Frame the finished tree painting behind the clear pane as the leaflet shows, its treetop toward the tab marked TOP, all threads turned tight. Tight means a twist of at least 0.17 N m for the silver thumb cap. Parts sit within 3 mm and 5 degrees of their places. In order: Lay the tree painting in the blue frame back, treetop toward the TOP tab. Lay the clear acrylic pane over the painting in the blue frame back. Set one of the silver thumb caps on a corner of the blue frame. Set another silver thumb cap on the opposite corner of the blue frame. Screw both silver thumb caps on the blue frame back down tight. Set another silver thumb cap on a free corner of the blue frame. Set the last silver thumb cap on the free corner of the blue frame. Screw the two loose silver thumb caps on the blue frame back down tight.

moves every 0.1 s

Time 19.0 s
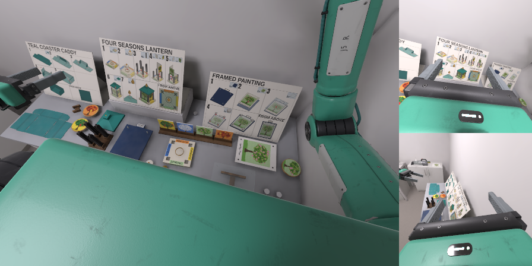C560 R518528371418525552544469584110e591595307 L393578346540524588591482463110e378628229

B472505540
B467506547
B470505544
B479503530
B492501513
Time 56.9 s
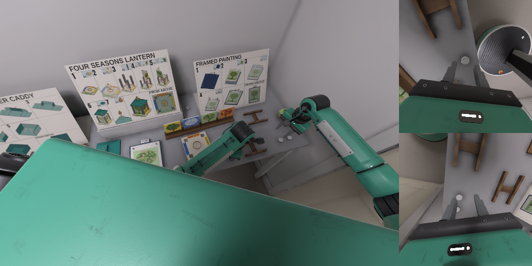C560 R602669350489599507440488579042e633613257 L540682324500600500481501402042e464649274

R519531494496492492500
R514523495497493494500
R509514497498495496500
R504506498
hold
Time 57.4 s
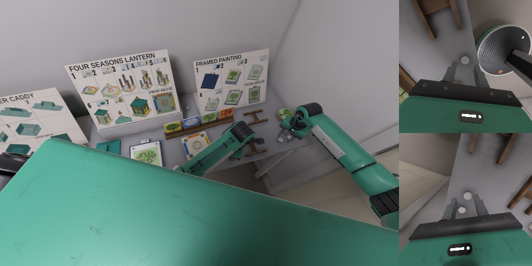C560 R610682348500600500430500572042e632614258 L540682323500600500481500402042e464649274

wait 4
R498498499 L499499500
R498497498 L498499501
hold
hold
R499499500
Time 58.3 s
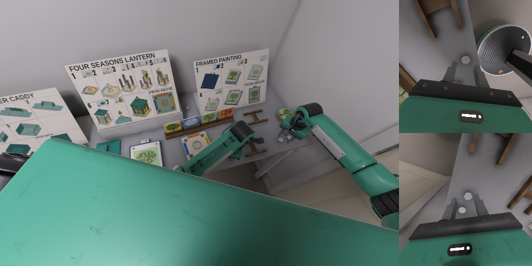C560 R610682347500600500430500572042e632614258 L539682324500600500481500402042e464649274

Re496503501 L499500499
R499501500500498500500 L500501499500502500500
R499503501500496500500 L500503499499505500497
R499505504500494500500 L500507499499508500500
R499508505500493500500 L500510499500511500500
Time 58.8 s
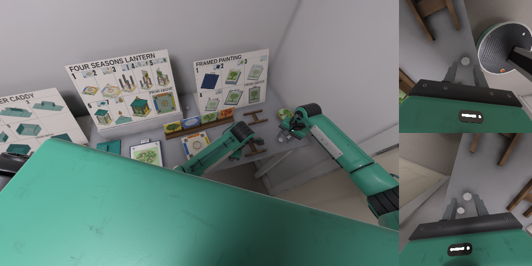C560 R610684348500600500426500568042e631615259 L540684324500600500474499403039e463649275

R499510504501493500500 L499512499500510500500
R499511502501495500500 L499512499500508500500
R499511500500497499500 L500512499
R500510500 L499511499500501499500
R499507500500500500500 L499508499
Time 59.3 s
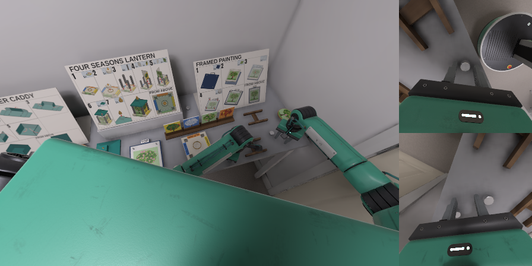C560 R611690350500600500421500561042e629616260 L540691323500600500462500407039e461649276

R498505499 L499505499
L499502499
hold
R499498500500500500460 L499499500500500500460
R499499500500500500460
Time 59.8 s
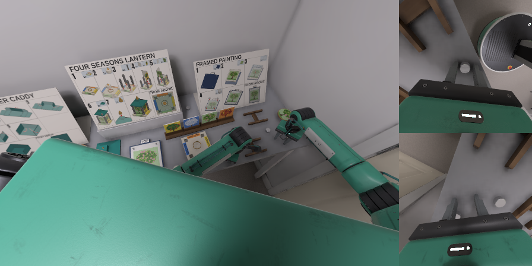C560 R610692350500600500421500562032e628616261 L540693323500600500462500407025e461649276

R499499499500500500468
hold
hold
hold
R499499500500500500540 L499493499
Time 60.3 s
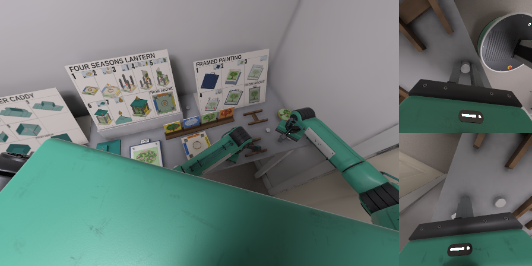C560 R611692350500600500421500562000e628616261 L540692323500600499462499407024e461649276

R499498500500500500540 L498485500e500499506
R499494500501500500532 L494474501501500499500
R499489499 L489465504503500499500
R499483499500497499500 L481461507505500498500
R499477500500494499500 L474460510507500496500
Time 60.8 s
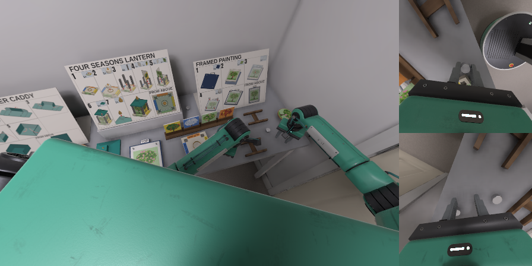C560 R610687350500600500419500559042e629615260 L534675326504600506463506407024e458650277

R497474502500491500500 L469461512508500495500e474502508
R494476506500489500500 L466462513508500495500
R485483515499488500500 L463468515509500495500
R478489525500488500500e482500528 L461475516511500495500
R475498529500488500500 L456483519512500494500
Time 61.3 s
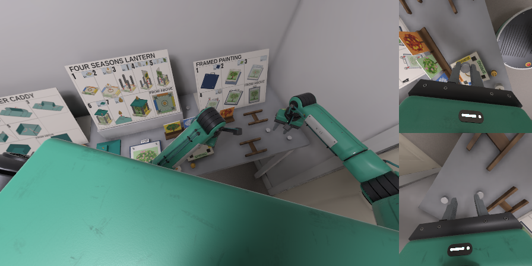C560 R604678358500600500408500540042e628612267 L514658335514596524464528411024e440651279

R475505527500488500500 L453489519512500493500e448499493
R483507518500490500500 L454492518512500493500e446496489
R491506508501493500500 L458493517512500494500e450494486
R497503502501496500500 L469494512509500495500e463494488
L480496507506500497500
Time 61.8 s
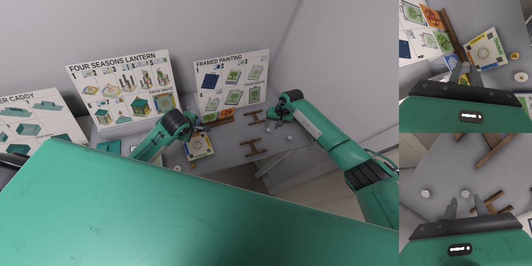C560 R598681365500600500404500527042e621612276 L494654344525587542469548418024e415649273

L491498503
L497499501501500500500
hold
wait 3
L500500499
R500500499 L501500498
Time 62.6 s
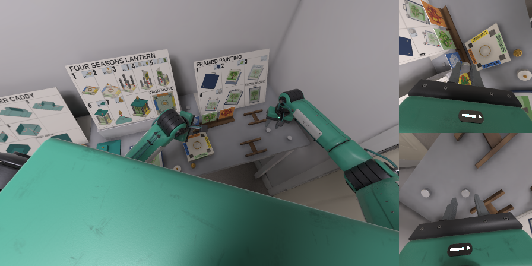C560 R598681366500600500404500527042e621612276 L492654345525587543469550419024e411648271

hold
R500499499
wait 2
R499501499500501500500
R499503499
R499507499500502500500
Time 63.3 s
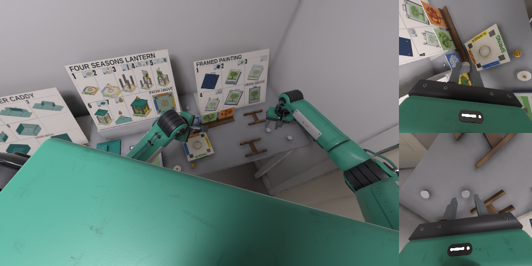C560 R598682365500600500404500528042e621612276 L492654344525587543469549419024e412648271

R499510499
R499511499500502500500
R500512499
R499512499
R499511499
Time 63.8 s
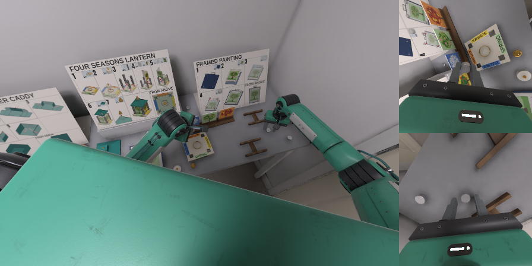C560 R598689365500600500405500531042e618614276 L492654344525587543469549419024e412648271

R499507500
R500504499
hold
R500500499
R500499499500500499460
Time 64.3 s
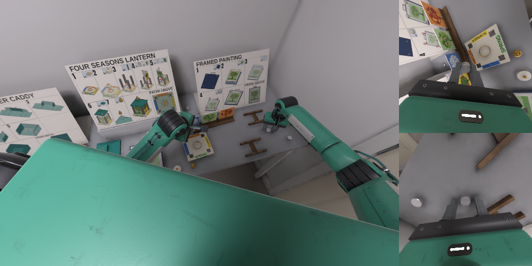C560 R598692365500600500405500531042e617615277 L492654344525587543469549419024e412648271

R499499499500500500460
R499499499500500500470
hold
hold
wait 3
R500493500
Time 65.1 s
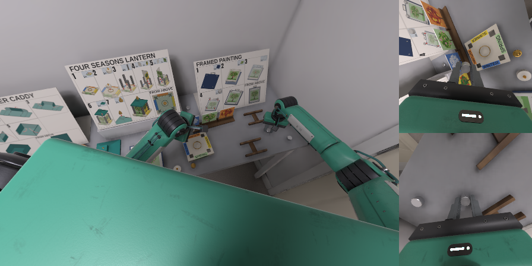C560 R598692365500600500405500531024e617615277 L492654344525587543469549419024e412648271

R499485499
R497475498501500500500
R494468498502500500500e509495496
R488463496505500500500e510496493 L499499499
R482461494507500500500e512496490
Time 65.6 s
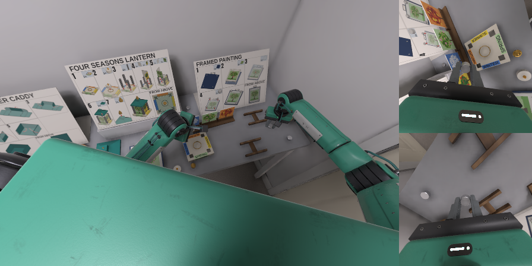C560 R596680365501600503405500531024e622612274 L492654344525587543469549419024e411648271

R477461493508500501500e511497491
R475462493509500501500e509498492
R473466493511500500500
R470471491512500500500
R466479490513500501500
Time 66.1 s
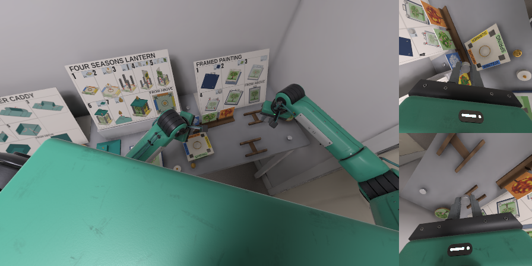C560 R580658361500597524405493530024e628612268 L492654344525587543469549419024e412648271

R462486489514500501500
R461490489515500501500e493515490
R464491490515500501500e491515491
R473493492511500500500e492511494
R483496494507500500500
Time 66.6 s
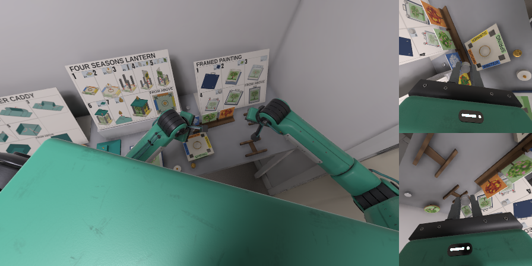C560 R562653356500588548405485527024e625618264 L492654344525587543469550419024e412648271

R492498497
hold
hold
R499499499
hold
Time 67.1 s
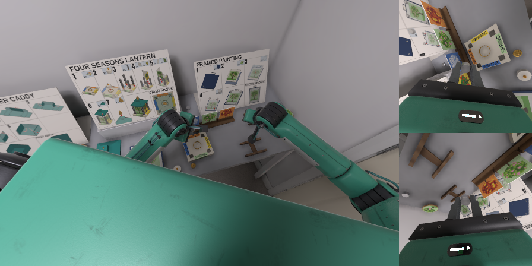C560 R559653355499587550405484527024e624619263 L492654344525587543469549419024e412648271

B500499506
R500499499 B500498517
B501497528
B501495539
B501494549
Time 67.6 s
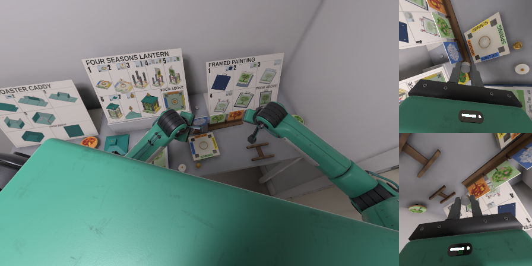C560 R559653355499587550405484527024e625619261 L492654344525587543469549419024e412648273

B501493558
B501492565
B501492570
B502492573
B502491575
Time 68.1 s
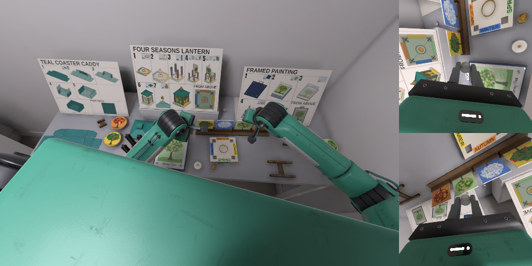C560 R559653356500587550405484527024e624619263 L492654344525587543469550419024e412648271

B502491576
B502491573
B502492569
B501493563
B501493555
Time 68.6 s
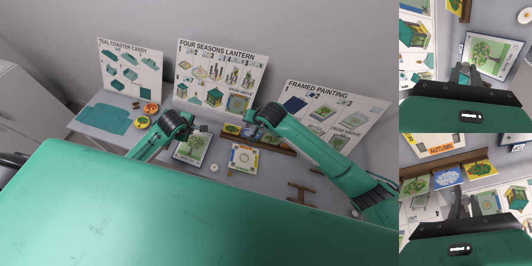C560 R559653355500587550405484527024e625619260 L492654344525587543469549419024e412648273

B501494546
B501496536
B500497525
B500498514
hold
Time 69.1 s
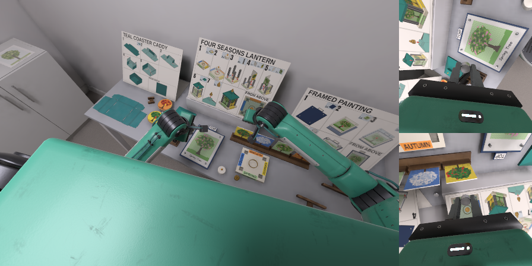C560 R559653355500587550405484527024e624619263 L492654344525587543469549419024e412648271

hold
hold
hold
R493500494498500500500 L501502502498500501500
R485501488496499499500 L503505507495499502500
R474503480493494497500 L506509513491493502500
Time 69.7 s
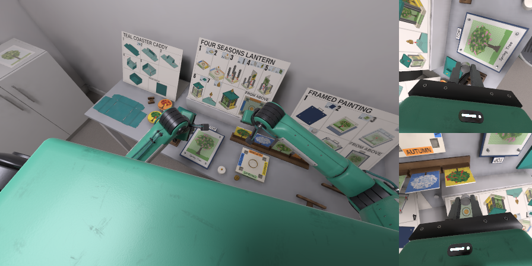C560 R556653353500588547405486526024e623620265 L493655346523589540469546417024e414648274

R464504472489487494500 L508513517487486500500
R459504468488479491500e481501522 L509514520484477499500
R457505467487473490500e479499524 L509515521482469498500
R457508466487470490500e478498525 L510516521483466499500
R458510467488469492500e477498524 L510517521484465501500
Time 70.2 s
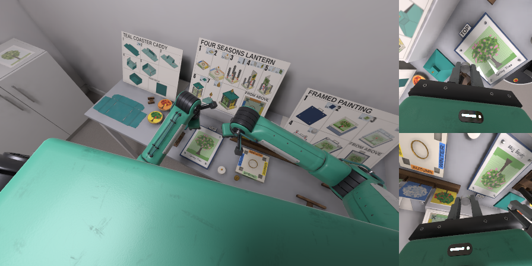C560 R534657336500597526401504486024e613620276 L498664357511598519513517402024e439650281

R459516468488468494500e477498522 L509517520486465503500
R460521470488468495500e479490526 L509516518488466504500
R463524471489469496500e478491525 L506512514491472503500
R467523474490470497500e477498517 L504507509495480502500
R475517479492475499500 L501503503498489502500e516496502
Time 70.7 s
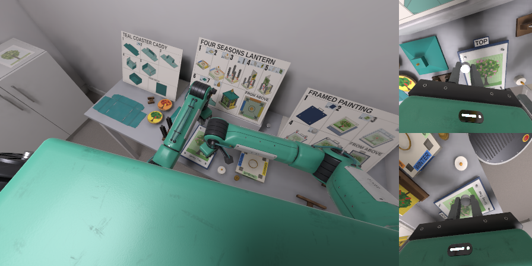C560 R513669320500600505428503431024e600617288 L503672366501600500564500423024e460646288

R484510486495482500500
R493504493498491500500
R498501498
R499499500500500500500
hold
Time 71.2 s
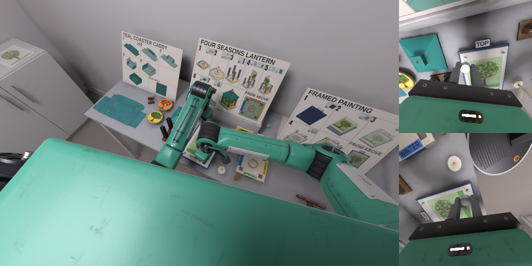C560 R509672317500600500440500420024e597617290 L503673366500600500566500425024e462646288

hold
hold
hold
L499498500
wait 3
R500504499500498500500 L500504498500498500500
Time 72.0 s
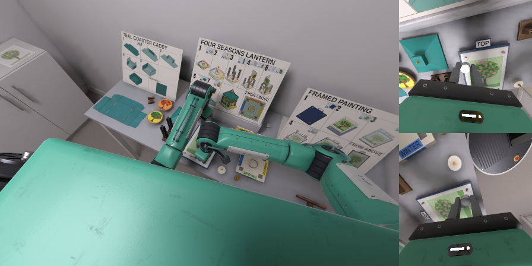C560 R509672317500600500440500420024e597617290 L502672367500600500566500425024e462646288

R499510498500496500500e501495504 L500510498500496500500
R498517497500495500500e501491507 L499517498500494500500
R498522497500494500500e499496504 L499521499501492499500
R499520498500495501500 L499520499501494499500
R499516498500496501500 L500515498500496500500
